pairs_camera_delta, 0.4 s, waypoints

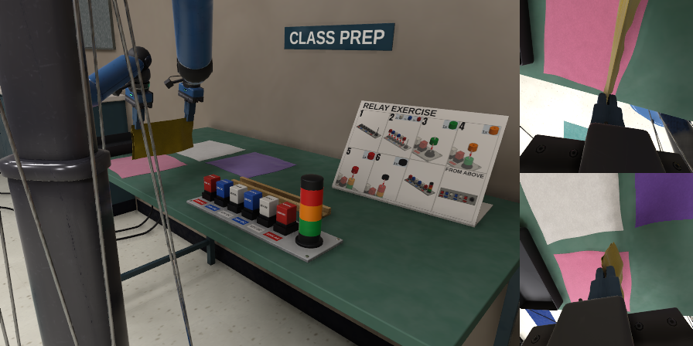R -266 -209 1457, -15 88 45, 67 43 -60, 2. L -415 -164 1321, -15 88 45, 68 42 -60, 2. Base. Camera 436, 1 -95 -31

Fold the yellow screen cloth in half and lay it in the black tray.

R: position x=+0 y=+0 z=+1 rotation rx=+0.1 ry=+0.0 rz=+0.0 grip=-1 | L: position x=+0 y=+0 z=+0 rotation rx=+0.0 ry=+0.0 rz=+0.1 grip=-2 | base forward=+50 left=+53 turn_left=+0.0
